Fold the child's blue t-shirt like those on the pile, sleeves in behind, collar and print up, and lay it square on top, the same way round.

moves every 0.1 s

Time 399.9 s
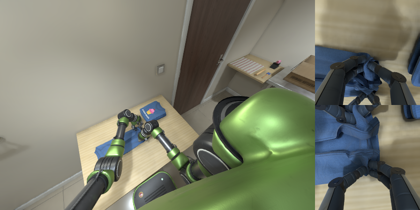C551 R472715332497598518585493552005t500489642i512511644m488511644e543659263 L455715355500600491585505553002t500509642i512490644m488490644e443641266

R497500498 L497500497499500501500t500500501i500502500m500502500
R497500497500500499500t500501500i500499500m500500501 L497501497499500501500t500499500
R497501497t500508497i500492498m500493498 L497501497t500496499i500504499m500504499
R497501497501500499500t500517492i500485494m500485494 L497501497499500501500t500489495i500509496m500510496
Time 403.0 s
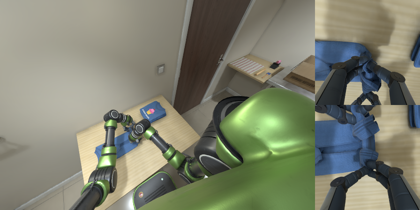C551 R458700323496598517585494552000t500495641i512507644m488506644e540659267 L442700347507600494585497553000t500506641i512493644m488492644e437648255

R486484491 L487484491502500498500
R487485491500500499500 L486485490502500498500
R487485491 L487485490501500497500
R486484491 L486484490501500497500i500518491
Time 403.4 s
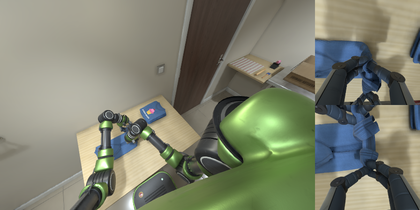C551 R454695321497598517585494552000t500495641i512507644m488506644e538659269 L437695344510599497584493553000t500506641i512493644m488492644e436649252

R486484490 L486484491
R486485490 L486484491501499498500
R487485490 L486485490502499498500
R487485491 L487485490502500498500
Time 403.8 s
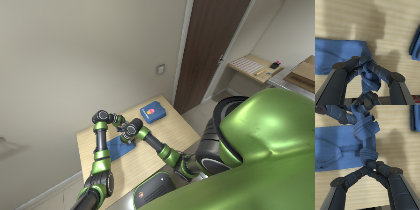C551 R449690318497598517585494552000t500495641i512507644m488506644e535659271 L433690341513599498584490554000t500506641i512493644m488492644e434650250

R487484491 L487485490501500498500
R486484491 L487484491501500497500
R486484490 L486485491
R487485491 L486485491501500497500
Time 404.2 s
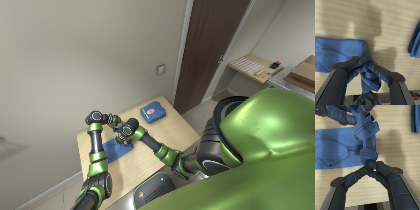C551 R445685315497598517585494552000t500495641i512507644m488506644e531659273 L428685338516599500583487554000t500506641i512493644m488492644e432650249

R487485490501501500500 L487485490502500498500
R487485491 L486484490502500498500
R487486490 L487485490502500498500
R488493491 L487493491501500498500
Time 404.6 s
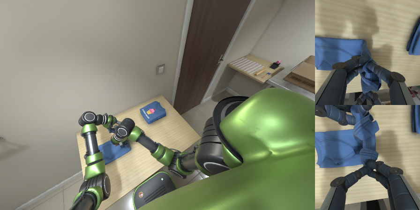C551 R440681312497598518585493551000t500495641i512507644m488506644e527658274 L423680335518598502583484553000t500506641i512493644m488492644e430651247

R488501491500500499500 L488502491501499498500
R488508491 L488508491501499498500
R488510492 L488510491501500498500
R488511492 L488511491501500498500
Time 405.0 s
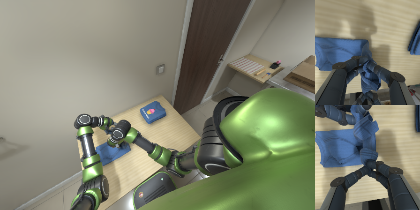C551 R436682309498598518585492551000t500495641i512507644m488506644e525658274 L419682333520598503582481554000t500506641i512493644m488492644e429651245

R488511492501500500500 L488511491501500498500
R489511491 L489511491
R489511491501500499500 L489511492501500498500
R489511491 L489511492
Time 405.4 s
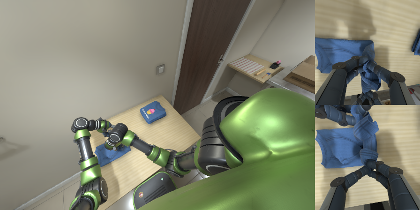C551 R432686307499598519585491551000t500495641i512507644m488506644e523657274 L415686330523597504582479553000t500506641i512493644m488492644e428652243

R488511492 L488511492501500498500
R488511491 L488511491
R488511492501500500500 L488511491502499498500
R489511491 L489511491
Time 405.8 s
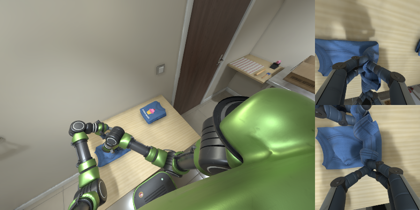C551 R428690304500598519585490551000t500495641i512507644m488506644e521657274 L411690328525597505581476553000t500506641i512493644m488492644e427652242

R489510491501500499500 L489511491
R489510492 L489510492501500499500
R489511492 L488511492501500498500
R488511492 L488511492501500498500
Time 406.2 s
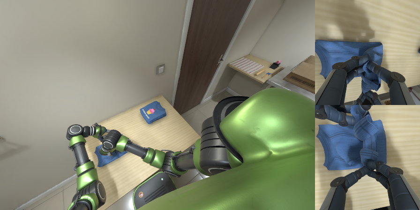C551 R424693302501598520585489551000t500495641i512507644m488506644e519656274 L407694325526596507581474553000t500506641i512493644m488492644e426653240

R488511492 L488511492502500498500
R488511491501500499500 L489511491
R489511491 L489510491501500498500
R489511492 L489510491501500498500
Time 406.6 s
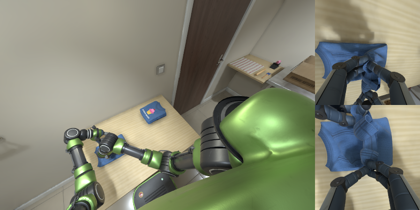C551 R420697299502598521585488551000t500495641i512507644m488506644e516656274 L403697322529595508580471553000t500506641i512493644m488492644e425653239

R489510492 L488510492
R489510492500500500500 L488511492501500499500
R489511492 L489511492501500499500
R489511492501500499500 L489511491501499498500
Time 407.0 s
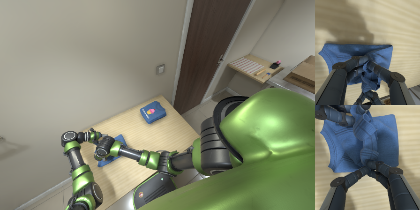C551 R416701297502598521585487551000t500495641i512507644m488506644e513655274 L399701320530595510579469552000t500506641i512493644m488492644e423652238

R489511492 L489511491501499498500
R489511491 L489511492501500498500
R490510492 L489510492501500499500
R492506494500501500500 L493507494501500499500
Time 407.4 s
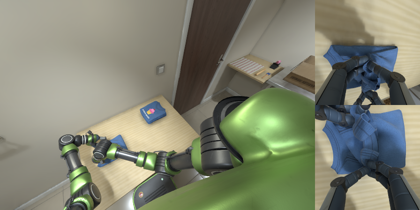C551 R412705294503598522585486551000t500495641i512507644m488506644e509654274 L395705317533594511578467552000t500506641i512493644m488492644e421652238

hold
R500501498
hold
hold
hold
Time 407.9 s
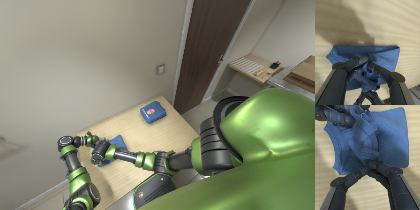C551 R410706293504598522585486550000t500495641i512507644m488506644e508653273 L394706316533594511578466552000t500506641i512493644m488492644e421652238

L501499500
R502499500 L502499501
hold
hold
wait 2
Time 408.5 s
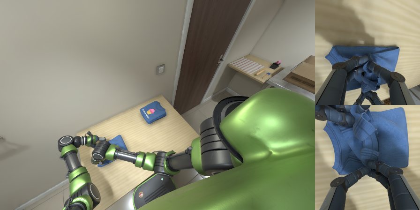C551 R411706293504598522585486550000t500495641i512507644m488506644e509653273 L394706317533594511578466552000t500506641i512493644m488492644e421652238

R499500499 L500499499
R497500498 L500500499
R494500497 L499500499
R493500496 L498500499
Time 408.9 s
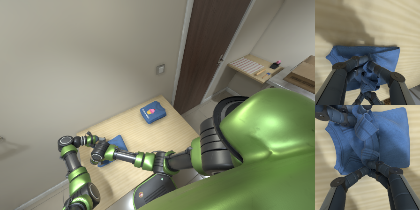C551 R409706293504598522585486550000t500495641i512507644m488506644e508653273 L394706317533594511578466552000t500506641i512493644m488492644e420652238

R492500496 L497500499
R492500496 L497500499
R493500496 L498500499
R495500496 L499500499
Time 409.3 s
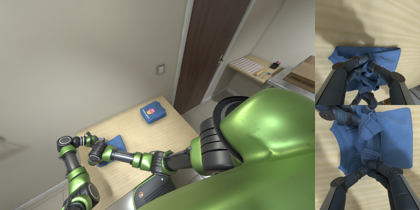C551 R406707292504598522585485550000t500495641i512507644m488506644e505652273 L393707316533594511578466552000t500506641i512493644m488492644e420652238

R496499497500499501500t500513493i500487495m500489495 L499499498499500502500t500485492i500513494m500513494
R497498497499499502500t500499501i500499500m500501500 L498499498498500504500t500499500i500500499m500501499
R497498497t500489504i500508502m500509502 L498498498497501506500t500509504i500492502m500493502
R498499497498500503500t500486505i500510503m500512503 L498498498496501507500t500512504i500490502m500491502
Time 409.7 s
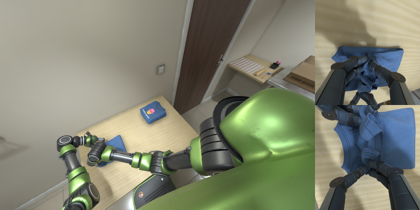C551 R405706291502598521585487551004t500489643i512511645m488510645e504652273 L391707316529595509580470553005t500511644i512489645m488488645e420652238

R498499497498500503500t500485504i500513502m500512502 L498498498496501507500t500515503i500488502m500489502
R498499498498499503500t500493501i500507501m500507501 L498499498496500506500t500508501i500494501m500494501
R498499498498499503500t500495500i500506500m500505500 L498499497496500506500t500505500i500495500m500495500
R498499498t500497500m500504500 L498498498496501506500t500503500i500496500m500496500
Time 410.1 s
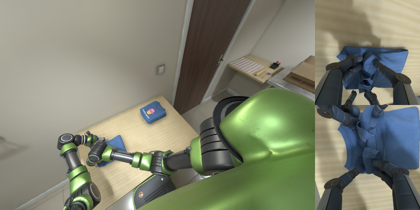C551 R404706290499598519585491552025t500478646i512521647m488520646e505652273 L390706315522597504582479554025t500522645i512480646m488480647e421652239

R498499497499500503500t500496500i500504500m500505500 L498498498496501507500t500504500i500495500m500495500
R497498497499500503500t500496500i500504500m500504500 L499498498496501507500i500496500m500496500
R498498497498499503500t500495500i500505500m500505500 L499498497496500506500t500504500i500495500m500495500
R498498497498499503500 L498499497496500506500t500504500
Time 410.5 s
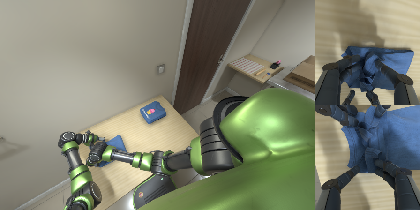C551 R402706289496598517585494552035t500473646i512525647m488525646e505652273 L389706314515599500583487554035t500527646i512474647m488474647e422652239

R498499498498499503500t500495500i500505500m500505500 L498499497496501506500t500505500i500495500m500495500
R498499498 L498499498496501506500
R499499498499500502500
R500499499 L500498499499500503500
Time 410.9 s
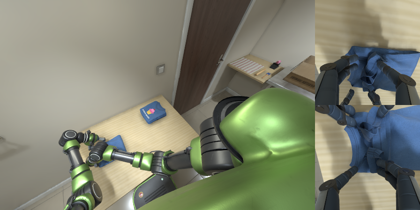C551 R401706288493599515585497553043t500469646i512529647m488529646e505652274 L388706314510599496584494553043t500531646i512471647m488471647e422652239

hold
hold
hold
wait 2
R499500498 L499500498
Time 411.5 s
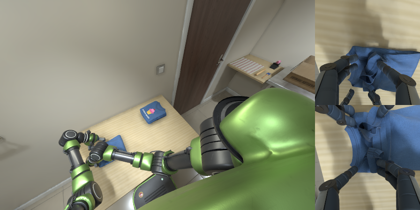C551 R401706288493599515585498553044t500469646i512530647m488529646e505652274 L388706314509600496584495553043t500531646i512470647m488470647e423652239

R497500497 L497500497499500501500
R495499496 L495499496
R495499495500500501500 L494499495
R495499495 L494499495499500501500
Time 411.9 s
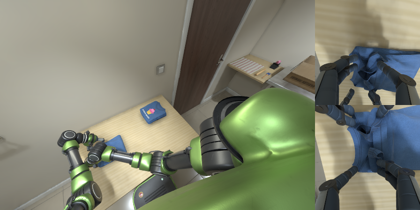C551 R399706287493599515585498553044t500469646i512530647m488529646e504652273 L386706312508600495584496554043t500531646i512470647m488470647e422652239

R495499495 L494499495
R495499496499500501500 L494499495499501502500
R495499496 L494499495
R495499496 L494499496499500502500
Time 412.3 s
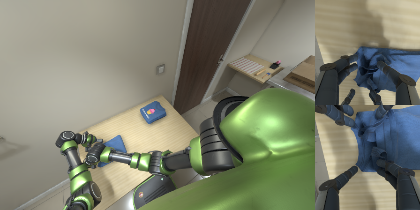C551 R397706286492599515585499553044t500469646i512530647m488529646e503651273 L383706311506600494585498553043t500531646i512470647m488470647e422652239

R496499496 L494499496
R496499497 L494499496499500502500
R497499497 L495499495
hold
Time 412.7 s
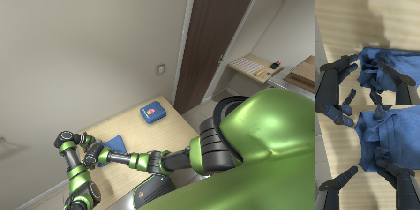C551 R396706285492599514585499553044t500469646i512530647m488529646e501650273 L381706309505600493585500553043t500531646i512470647m488470647e421652239

L499499498
hold
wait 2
R505494501499499503500t500496500i500505500m500505500 L502493500501500499500t500505500i500495500m500495500
R508489503497499505500 L502488500502500498500
